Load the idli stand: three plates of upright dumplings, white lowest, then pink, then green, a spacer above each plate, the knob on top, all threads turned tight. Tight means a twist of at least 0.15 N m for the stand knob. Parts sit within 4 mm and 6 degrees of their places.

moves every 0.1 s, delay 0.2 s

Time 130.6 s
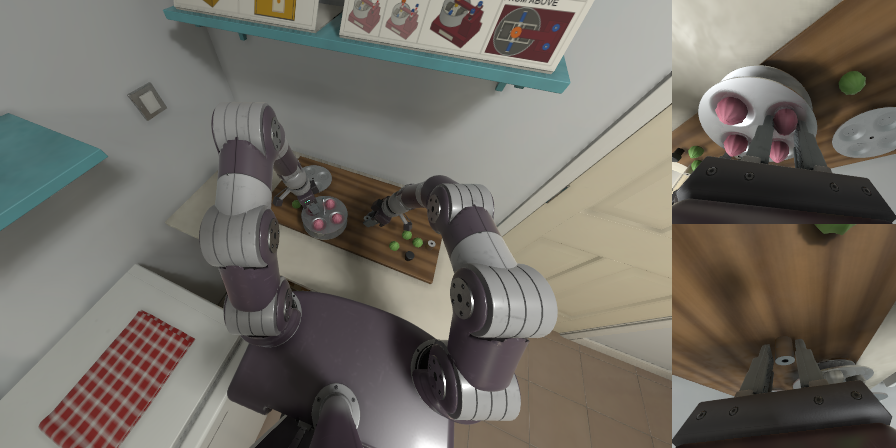C558 R532685368459589522454501411033e556583308 L482668373525596511462500592031e466557326 E518557

hold
L500499499500500500510
hold
hold
hold
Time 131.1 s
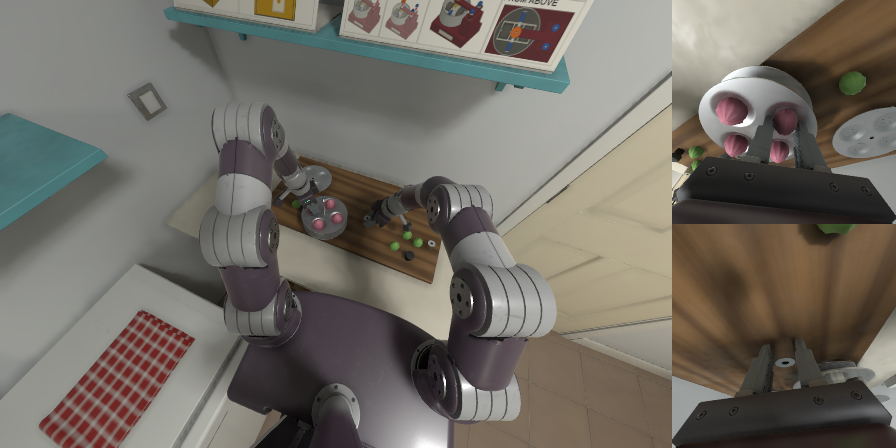C558 R532685368459588522454501411033e556583308 L482668373525596511462500592041e466557326 E518557

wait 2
R500499499500500501492
hold
R501499499500500500492
hold
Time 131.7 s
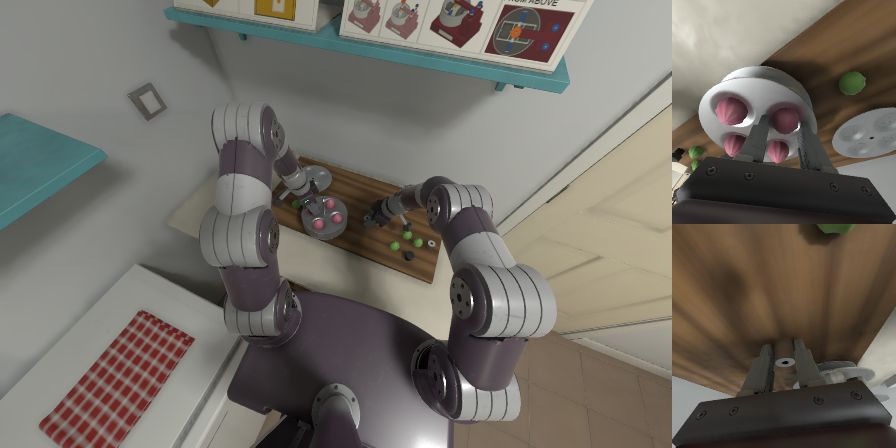C558 R532685368458588522454500411025e556583308 L482668373525596511462500592041e466557326 E518557

hold
hold
R500499499500500500492
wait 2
R500487499 L500493499
R498473498 L500487499
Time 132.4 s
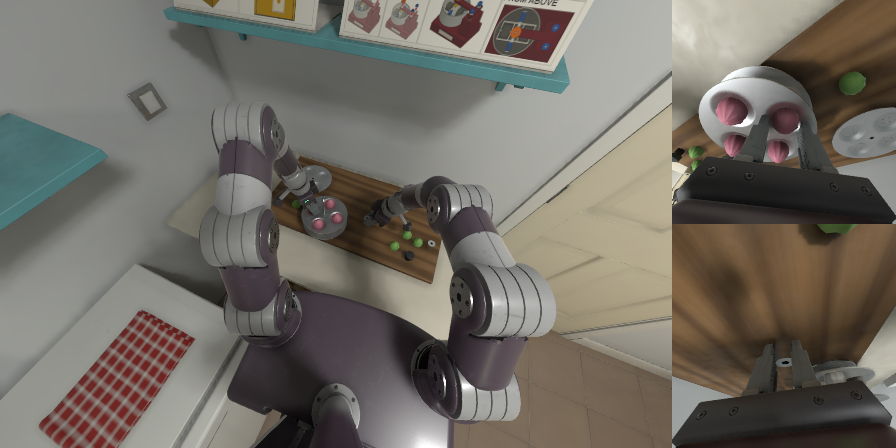C558 R532685368459588522454500411023e556583308 L482668373525596511462500592041e466557326 E518557

R491460497 L500483498500499500500
R482453497 L500483498500498500500
R473451497 L497479500499493501500
R467452497 L494475501498487501500
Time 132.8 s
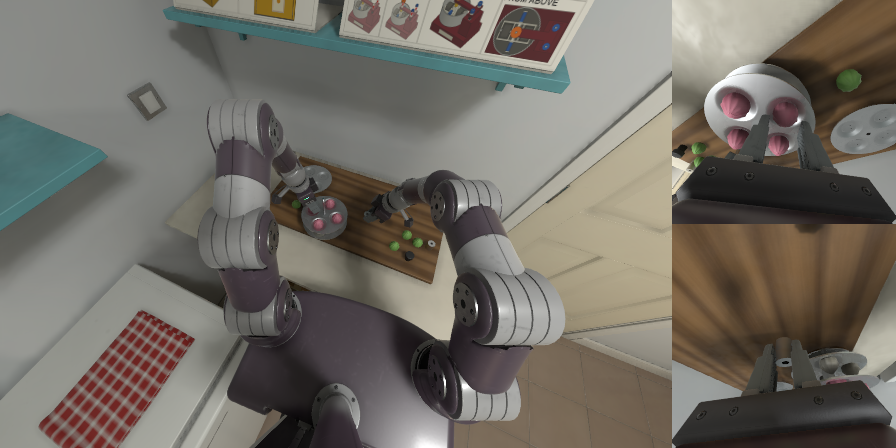C558 R529673368459588522454501411023e553573303 L482663373525596511461500592041e465553323 E518557

R464454497 L492476501498483502500
R464454497 L491481501498482502500
R465454497 L491484500498481502500
R463457497 L491483501498481502500
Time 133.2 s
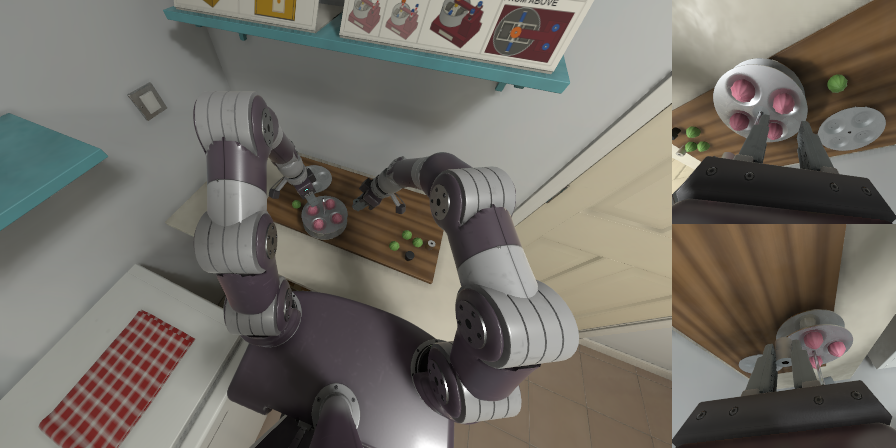C558 R516654367459589522454501411023e547562297 L479654374521597513444501583041e466548318 E518557

R458472497 L492484501498481503500
R455489498 L491487500497481503500
R465504498 L491491500497481502500
R479511499 L491493501498481502500
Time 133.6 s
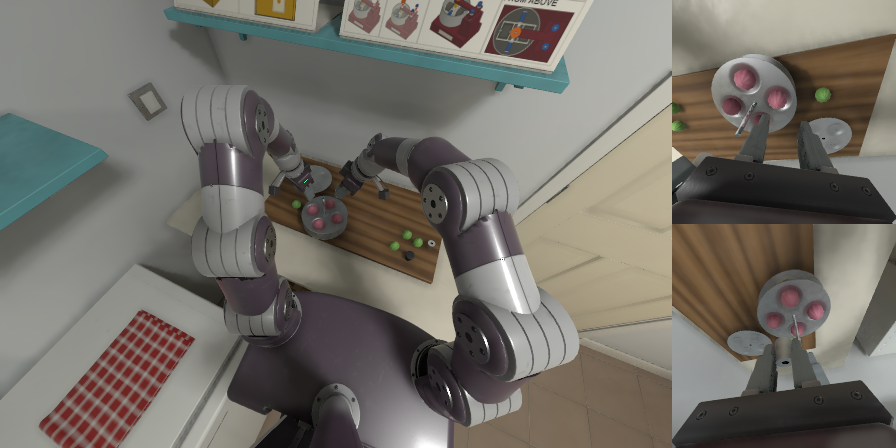C558 R499640367459589522454501411023e539558295 L475648375514598515424501564041e466545315 E518557

R492509498 L492497500498482503500
R499503498 L493500499498483503500
L495501499498486502500
L496501499499490501500
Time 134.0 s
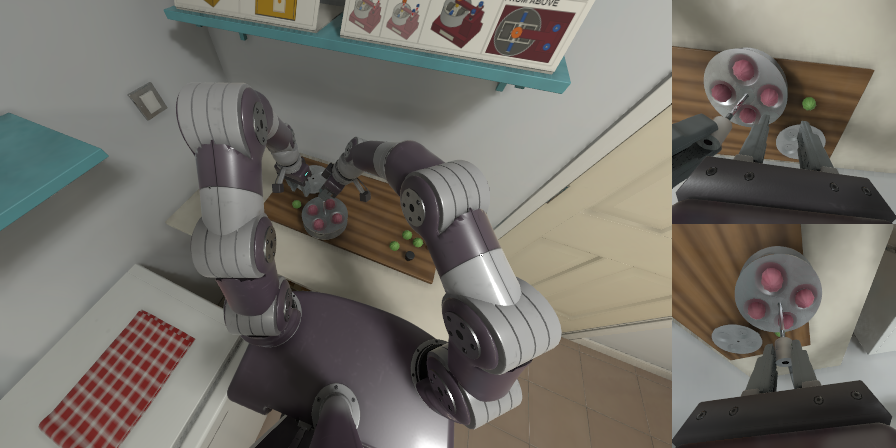C558 R491643366459589522454500411023e537560295 L471646375507599514409501542041e466545314 E518557

L498501499500495501500
hold
hold
hold
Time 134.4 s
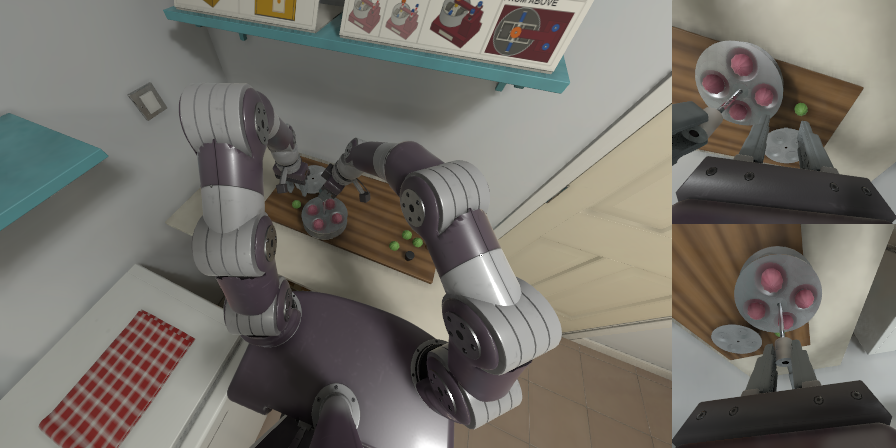C558 R491643366459589522454500411023e537560295 L470647375504599513405500530041e466545315 E518557

hold
hold
L500499499
hold
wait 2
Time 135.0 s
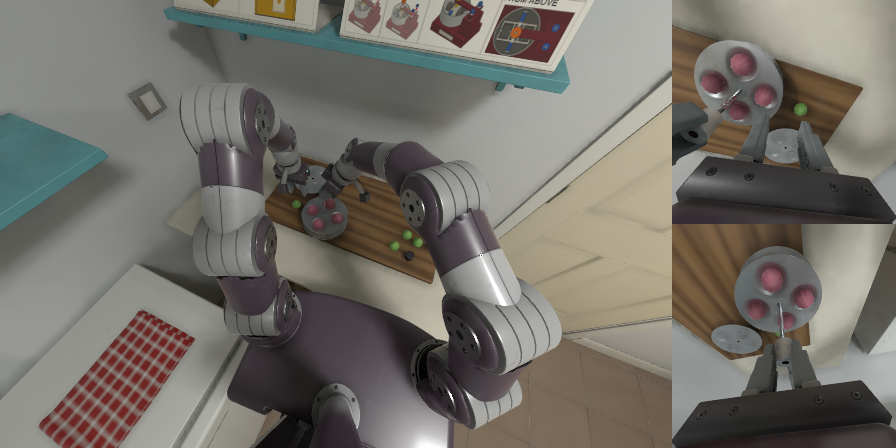C558 R491643366459588522454500411023e537560296 L469647375504599513405500530041e466545315 E518557

R501500499
R501501499
hold
hold
hold
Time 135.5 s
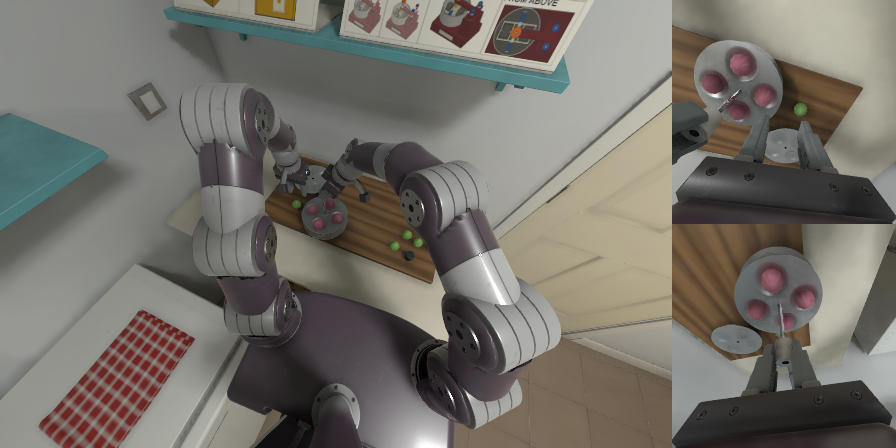C558 R491644367459588522454500411023e537560296 L469647375504599513405500530041e466545315 E518557

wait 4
R501501499
R500504499
R500505499
R501505499
hold
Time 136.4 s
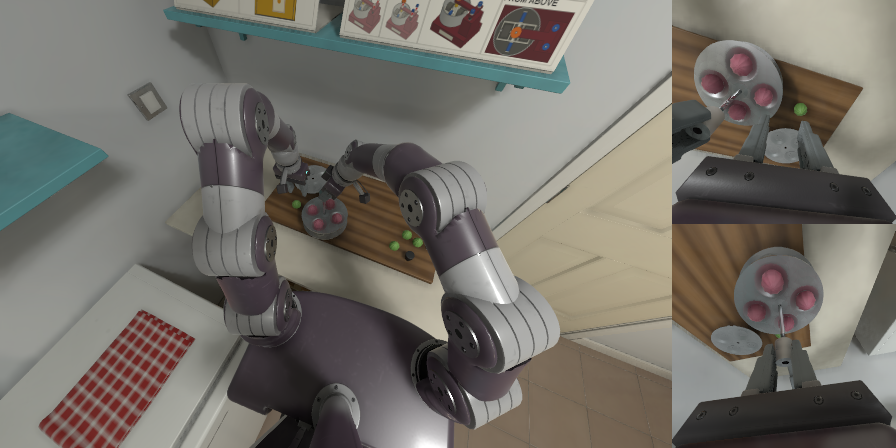C558 R491646367459589522454500411023e536561296 L469647375504599513405500530041e466545315 E518557

R501500498
hold
hold
R500508499
R500518499
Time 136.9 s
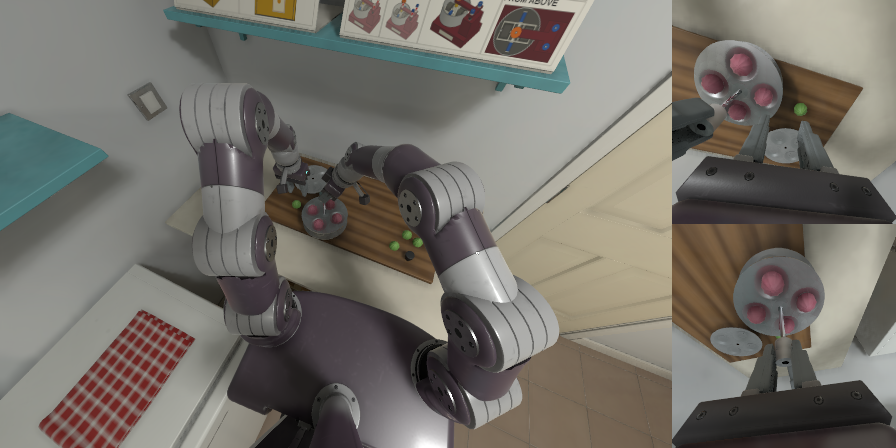C558 R491646367459588522454500411023e536562296 L469647375504599513405500530041e466545315 E518557

R501527499
R501531499
R501531499
R501527499
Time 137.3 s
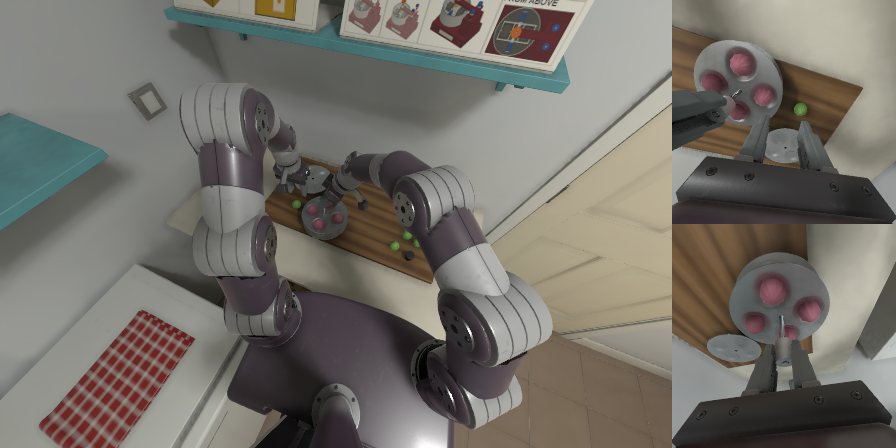C558 R491657367459589521454500411023e535567300 L469647375504599513405500530041e466545315 E518557

R501520498
R501513498
R501507498
hold
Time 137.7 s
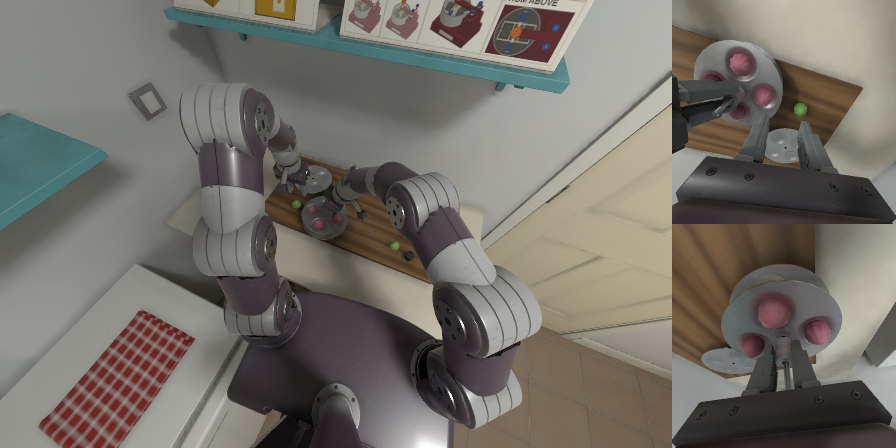C558 R491666366459589522454500411023e534572302 L469647375504599513405500530041e466545315 E518557

hold
R500498499500500500510
R500499499500500500507
hold
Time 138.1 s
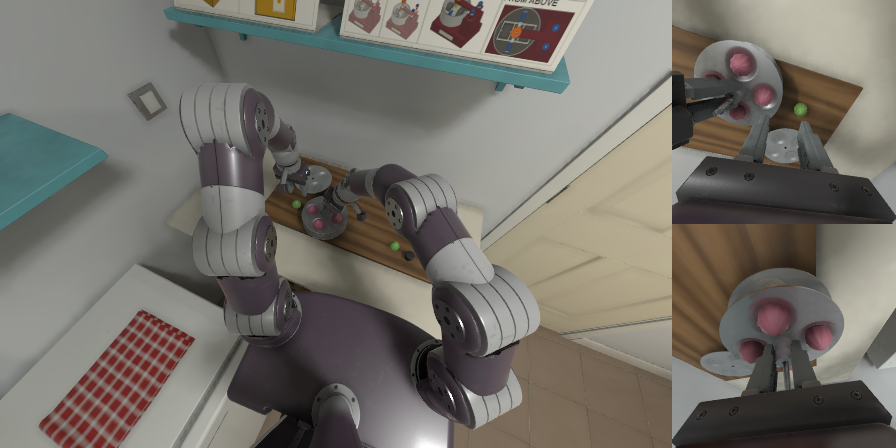C558 R491667367459589522454500411033e534573302 L469647375504599513405500530041e466545315 E518557

R501499499
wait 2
R506489496 L503493500502502497497
R511478493500501501509 L506487501504504493496
R516467490500503501500 L509484501505507490500
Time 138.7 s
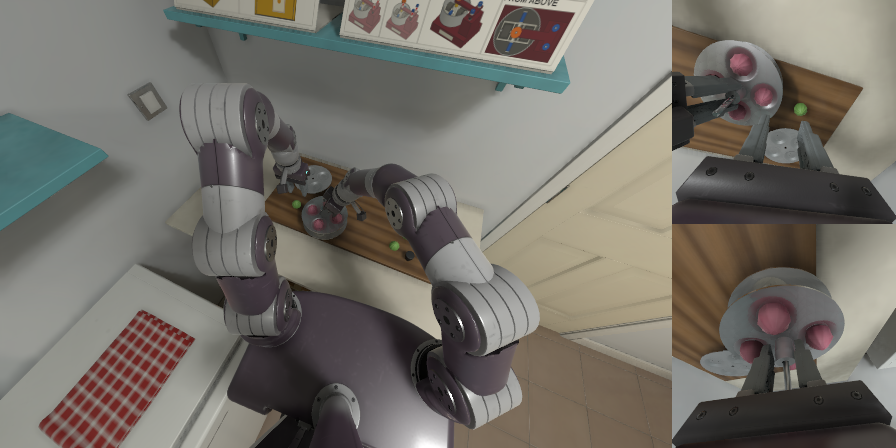C558 R491667366459589522454500411030e535572302 L470647375504599514405500530041e466545314 E518557

R517464489499507501500 L511485502507509488503
R512469492499512502500 L513490503508510486500
R506477496498516502500 L512496504508511486500
R503482498498518502500 L512500504508511486500
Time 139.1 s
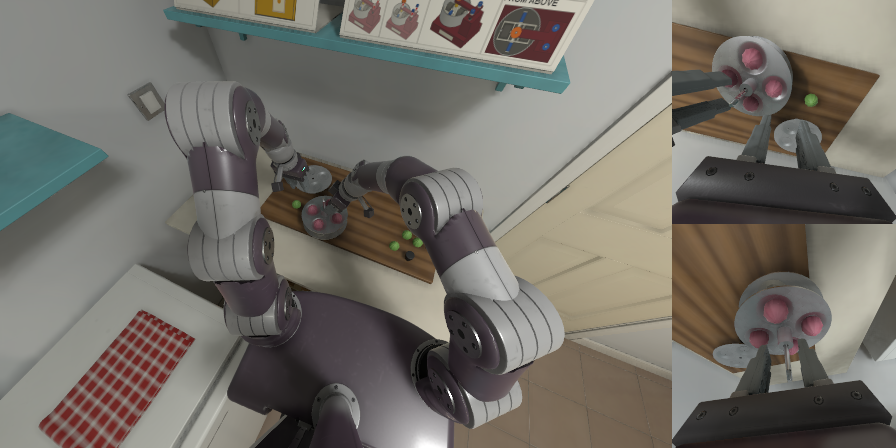C558 R497654364459588524448499415039e539561295 L473641377521596521409511541040e463543311 E518557

R502483499499518503500 L511502503508510487500
R502484498499518503500 L509501502506507490500
R503485497498519503500 L507499500505505493500
R504488497498519503500 L505499499503503496500
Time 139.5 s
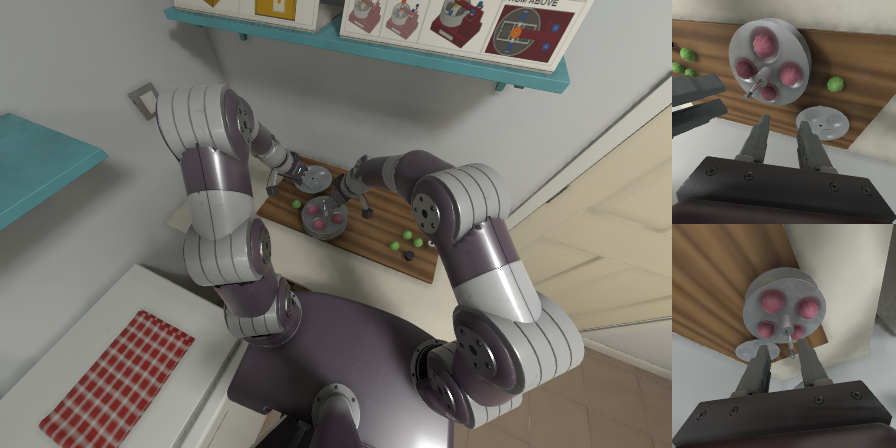C558 R499646363463587533428495431039e539555289 L478641378542587526420522555040e460545313 E518557

R503491497498518503500
R503495498499518503500
R503497498499518503500
R503499497498518503500
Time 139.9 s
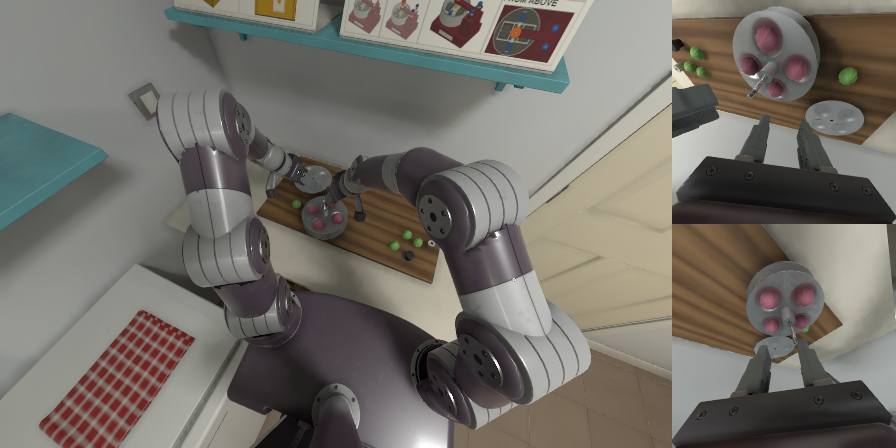C558 R500642363469587540412491453039e538551286 L479642379547584527423524559040e459546313 E518557

R504500497498519503500
R504500497499519503500
R504500497499519503500
R504501497498519503500
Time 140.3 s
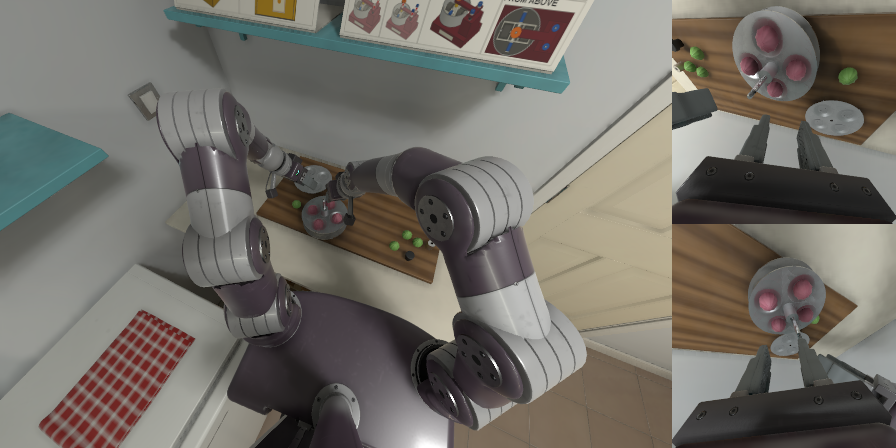C558 R501642362478586545403486478039e537550285 L479642379547584527423524559040e459546313 E518557

R504501497498519503500
R504500497499519503500
R504500497499519503500
R504500496499519503500
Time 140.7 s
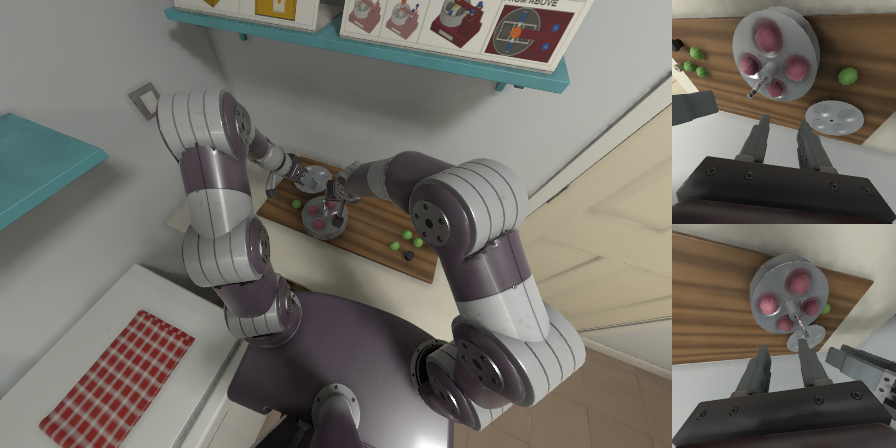C558 R502643361487587548402482505039e535550284 L479642379547584527423524559040e459546313 E518557

R504500496499519503500
R504501496499519503500
R503501496498518503500
R503500496498518503500
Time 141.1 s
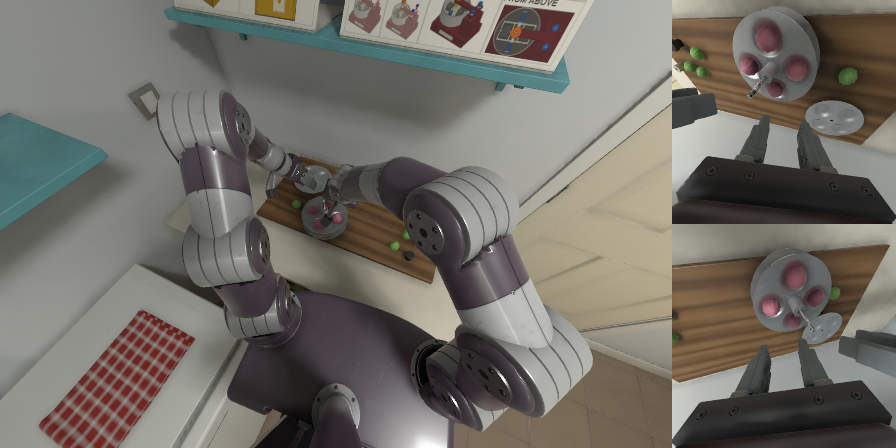C558 R503643360497587549408479532039e533552283 L479642379547584527423524559040e459546313 E518557

R503501496499517503500
R503501496499513502500
R502500497499509501500
R502499498500505501500
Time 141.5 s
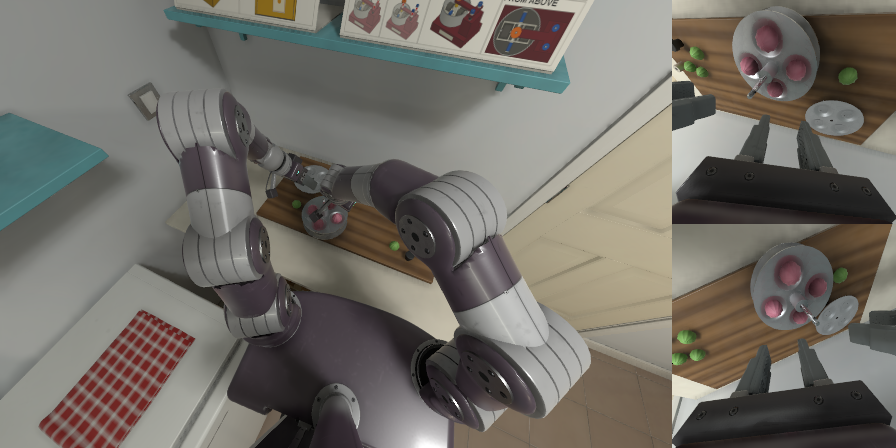C558 R504644359505588547419476554039e532554283 L479642379547584527423524559040e459546313 E518557

hold
R501499499500500500500
hold
hold
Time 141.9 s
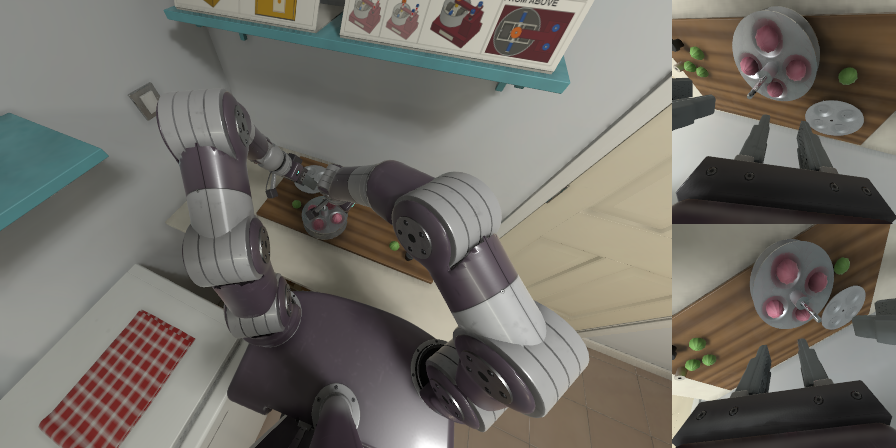C558 R505644359507588546423476559039e531554283 L479642379547584527423524559040e459546313 E518557

hold
hold
R503504507500498500500 L497505509500498500500
R505511517500496500500 L493513520500496500500
R508518528500495500500 L488523532500493500500
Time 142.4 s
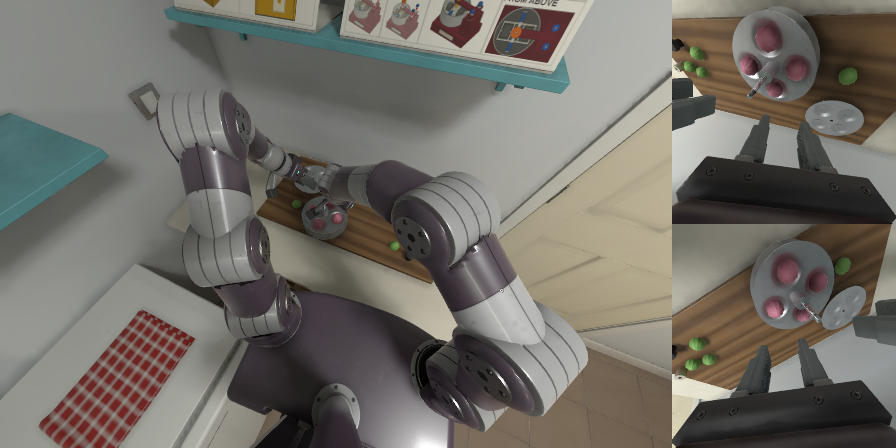C558 R505644359507589546423476559039e531555284 L479642379547584527423524559040e459547315 E518557

R510523535500493500500 L486529541500491500500
R511525539501492500500 L484531545501490500500
R511525540501492500500 L484531545501490500500
R512526540501491500500 L483531545501489501500
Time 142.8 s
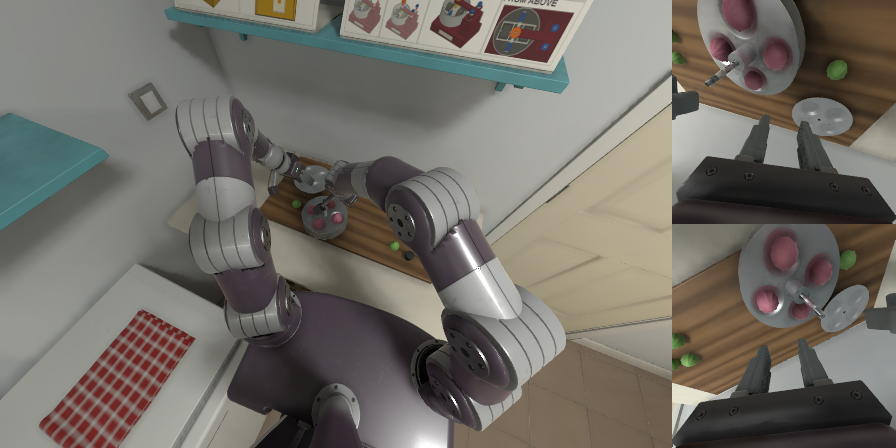C558 R508653372504589546418477552039e531563295 L474652394544584531417525551040e456558328 E518557

R512526540501491500500 L483531545501489501500
R512526541501491500500 L484530544501490500500
R511525540501492500500 L485529541501490500500
R511525539501492500500 L487523533501492500500
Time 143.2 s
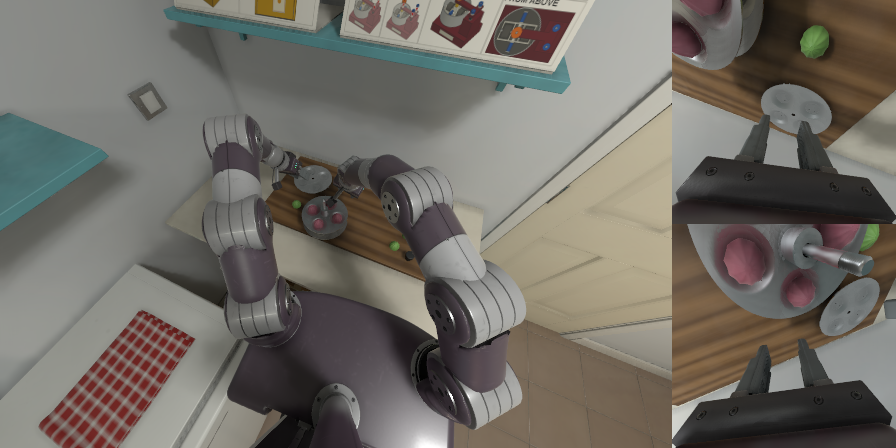C558 R512664389498589546412477542039e533577309 L467665413539584537411525538040e453575340 E518557

R510523535501492501500 L491516524501494501500
R508517527501494501500 L495507512
R507511518501496500500
R504505509 L500498498501499500500
